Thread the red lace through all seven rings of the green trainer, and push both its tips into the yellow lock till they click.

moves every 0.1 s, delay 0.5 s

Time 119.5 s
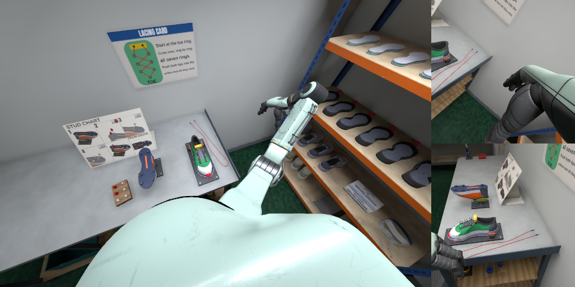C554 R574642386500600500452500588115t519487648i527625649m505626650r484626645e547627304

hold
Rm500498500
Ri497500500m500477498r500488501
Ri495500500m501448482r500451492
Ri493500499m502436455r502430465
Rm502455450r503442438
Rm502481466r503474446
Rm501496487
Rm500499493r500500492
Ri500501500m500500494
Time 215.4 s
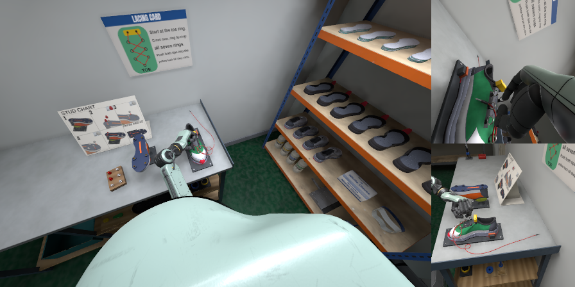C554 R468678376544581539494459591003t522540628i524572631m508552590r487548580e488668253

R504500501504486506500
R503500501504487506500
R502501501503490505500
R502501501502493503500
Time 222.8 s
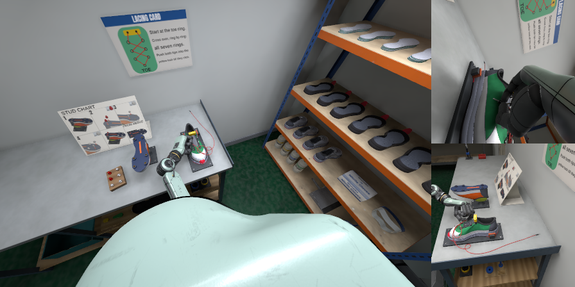C554 R464686377553571546481457588000t522544628i525566630m508552586r487548577e488668251

Rt500499501m500500504r500500503
Rt500502500i500498499m500500503r500500502
R497497498t501505499i501495498m500500498r500501499
R492490493t501506498i501493497r500500496
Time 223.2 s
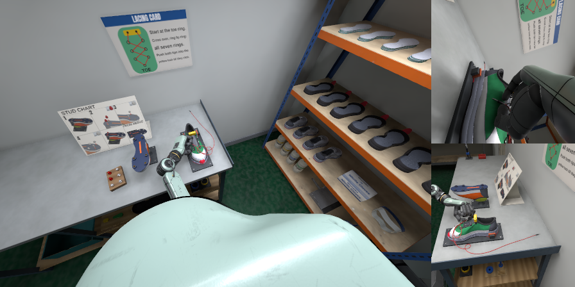C554 R464686377553571546481457588004t522539628i524572630m508552586r487548577e488668251

R493486492500497503500t500500501i500502501m500500502r500500502
R501489496501493507500m500500503
R509492500501489510500
R512494503501487511500m499500501
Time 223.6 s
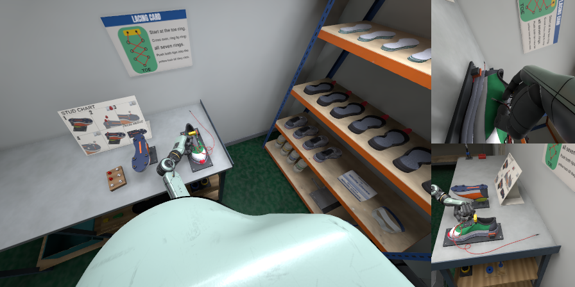C554 R464686377553571546481457588003t522539628i524572630m508552589r487548579e488668251

R512496504502488511500
R511497504502489510500
R510497503501489509500
R510496503501490509500
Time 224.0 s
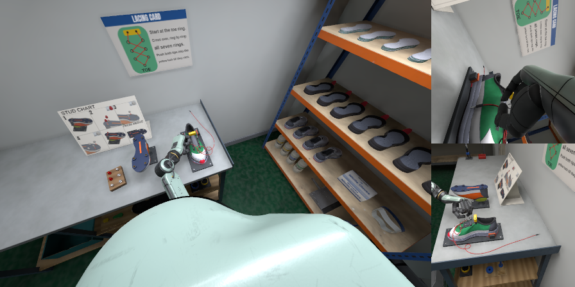C554 R462682375544574550477455586002t523541628i524572630m508552589r487549580e491669246

R510497503502491508500
R508498503501492507500
R505498502501494506500
R503498501
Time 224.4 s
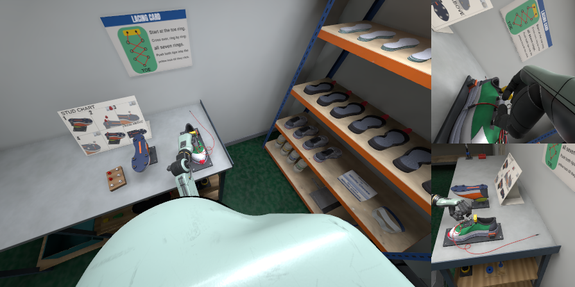C554 R466680377522578558469449581003t522540629i524572631m507552589r487549580e495669240

R501500500500499501500
hold
hold
hold
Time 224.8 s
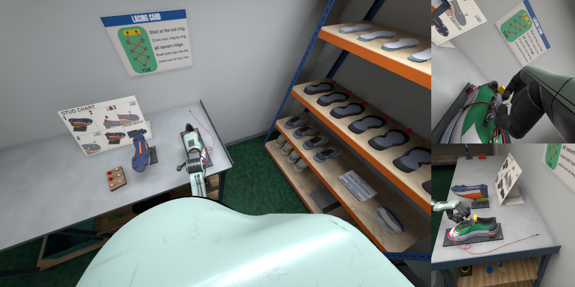C554 R469679378506579561465444575003t522540629i524572631m507552589r487549580e495669239

hold
hold
hold
R497501499499502497500
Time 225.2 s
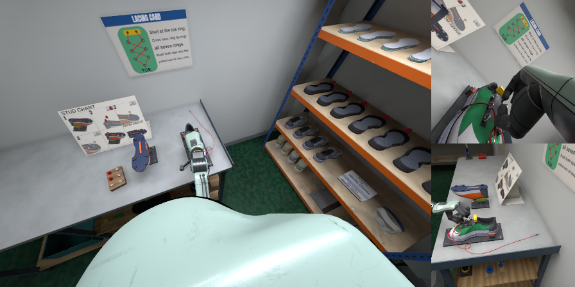C554 R469678378503579561465443574003t522540629i524572631m507552589r487549580e495669239

R495501499497504493500
R492501498496506490500
R490501498495508488500
R490502498494509487500
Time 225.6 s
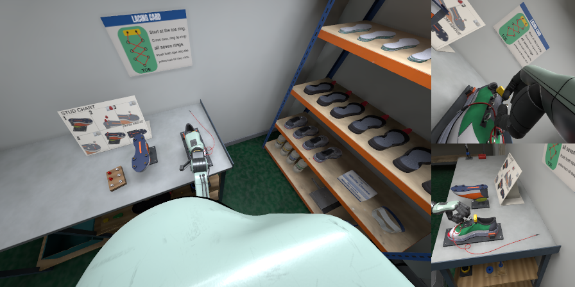C554 R469678378503579561465443574003t522540629i524572631m507552589r487549580e495669239

R490503498494509486500
R490504498494509486500
R490505498494509486500
R490506498494509486500
